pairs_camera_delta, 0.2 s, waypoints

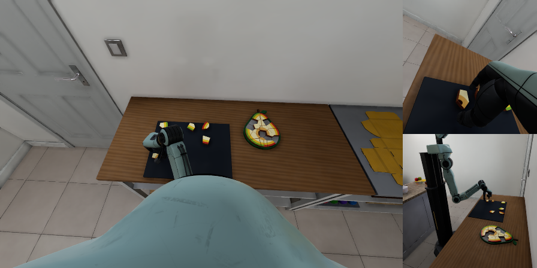R -226 99 805, 1 56 83, -88 -39 27, 42, tips 20 14 149, 19 97 150, 8 52 90, -13 48 80. Base. Camera 1632, 0 -55 -83

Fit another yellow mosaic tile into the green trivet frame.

position x=-16 y=+5 z=+4 rotation rx=+0.5 ry=-1.2 rz=-1.0 grip=-1 thumb thumb_x=+0 thumb_y=+0 thumb_z=+0 index index_x=+0 index_y=+0 index_z=+0 middle middle_x=+0 middle_y=+0 middle_z=-1 ring ring_x=+0 ring_y=+0 ring_z=+0 | base forward=+0 left=+0 turn_left=+0.0
